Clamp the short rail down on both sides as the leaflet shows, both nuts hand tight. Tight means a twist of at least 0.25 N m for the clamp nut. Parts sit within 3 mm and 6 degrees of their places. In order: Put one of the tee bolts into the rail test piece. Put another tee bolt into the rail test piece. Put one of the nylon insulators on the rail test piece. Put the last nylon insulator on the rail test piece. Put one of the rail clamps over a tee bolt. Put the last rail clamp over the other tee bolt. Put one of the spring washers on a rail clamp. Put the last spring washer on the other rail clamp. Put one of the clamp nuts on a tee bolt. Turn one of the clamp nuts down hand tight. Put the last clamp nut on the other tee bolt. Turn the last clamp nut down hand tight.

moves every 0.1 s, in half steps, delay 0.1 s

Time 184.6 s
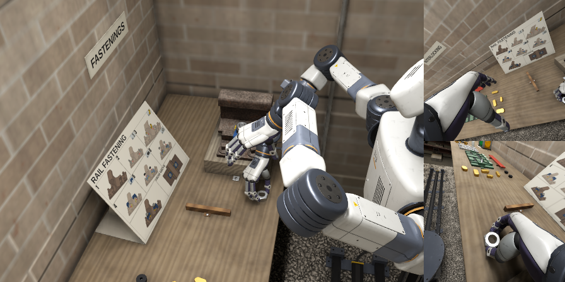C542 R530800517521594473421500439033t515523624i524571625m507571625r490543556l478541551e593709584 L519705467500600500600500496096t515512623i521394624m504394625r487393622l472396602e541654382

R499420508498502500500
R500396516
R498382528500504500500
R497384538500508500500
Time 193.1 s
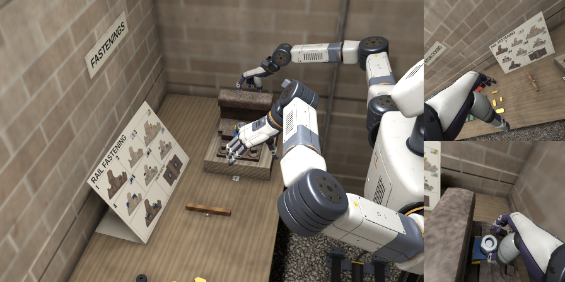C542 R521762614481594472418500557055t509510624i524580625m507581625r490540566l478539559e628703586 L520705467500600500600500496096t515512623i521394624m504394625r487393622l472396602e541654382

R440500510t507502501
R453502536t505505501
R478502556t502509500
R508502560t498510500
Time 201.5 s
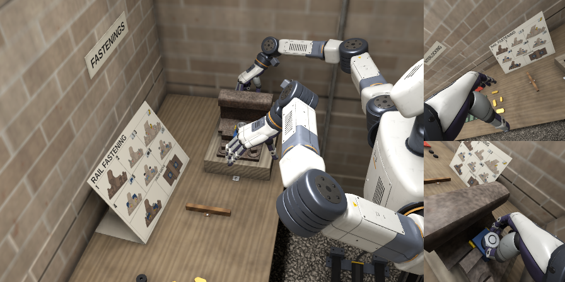C542 R523765613504598479402499480036t515520625i524571625m506572626r490540566l478539559e612704587 L519705467500600500600500496096t515512623i521394624m504394625r487393622l472396602e541654382

Rt502526493i498491498m500490496r500500497l501500497
R500500500t502531490i498486497m500486495
Rt502529490i499485496m500486495r500500497l501500497
Rt503531489i499482495m499482494r500500497
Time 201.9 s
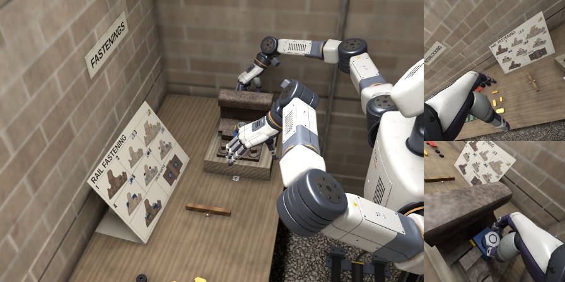C542 R524765613504598479403500478033t515524624i523572625m506573625r490540563l479539556e611705587 L519705467500600500600500496096t515512623i521394624m504394625r487393622l472396602e541654382

Rl500500498
R498500500500502500500r500500497l500500498
R500500498500516500500t503532489l500501498
R501500496500534500500i498484496m500484495r500501497l500501498
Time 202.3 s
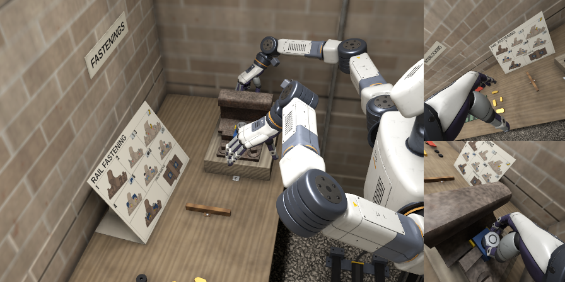C542 R523765613504598479402500479033t515523624i524570625m506571625r490540560l479539554e611705587 L519705467500600500600500496096t515512623i521394624m504394625r487393622l472396602e541654382

R503500496500556500500
R502502498500570500500t502531489i498485496m500485495l500501499
R502502498500574500500t503529490i498486496r500501499l500501499e559490498
R502502498500572500500m499486495
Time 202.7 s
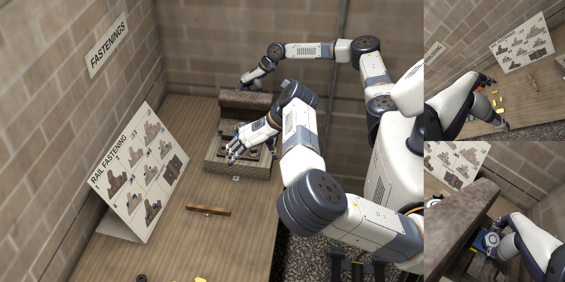C542 R524765613497598479401500514033t515523624i524570625m506572625r490541557l478541552e621702587 L519705467500600500600500496096t515512623i521394624m504394625r487393622l472396602e540654382

R502502498500570500500t503528491r500501499l500501499
R502502498500568500500t504528491i499487497r499501499
R502502498500568500500
R502502498500570500500
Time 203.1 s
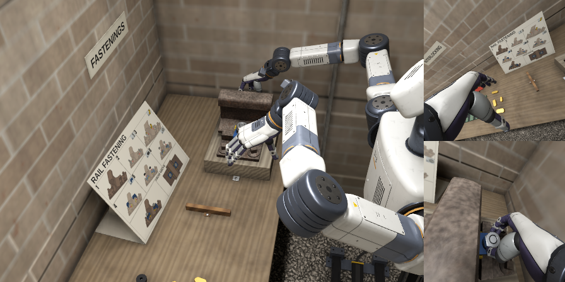C542 R524765612487598484423500563033t514523624i524571625m506572625r490542556l478542551e628700586 L519705467500600500600500496096t515512623i521394624m504394625r487393622l472396602e541654382

R500500498500564500500
R500500500500552500500
R500500500500534500500
R500500500500522498500
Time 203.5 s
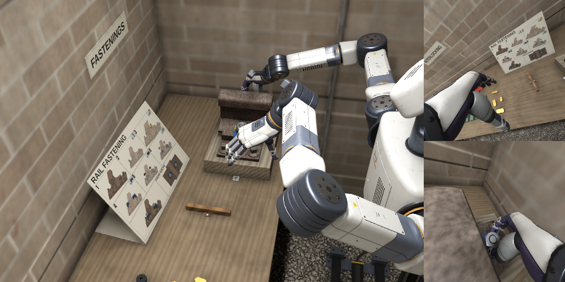C542 R524765612481598490454499589033t514523624i524571625m506572625r490542556l478542551e626700587 L519705467500600500600500496096t515512623i521394624m504394625r487393622l472396602e541654382

R500500500500512498500
hold
R500500500500502500500
hold
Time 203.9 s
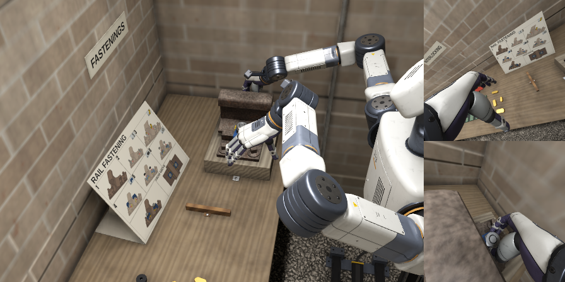C542 R524765612481598492460500592033t514523624i524571625m506572625r490542556l478542551e625700587 L519705467500600500600500496096t515512623i521394624m504394625r487393622l472396602e541654382

hold
Rt503517496i499492498m500491497r500501500
Rt500503500i500499500m500498500r500501500
Rt500498500i500502500m500502500r500499500
Rt500497500i500504500m500504500r500499500
Rt500492500i500508500m500508500r500499501l500499501
Rt501490500i500508500m500508500r500499502
Rt501494500i500505500m500503500r500499506l501498505
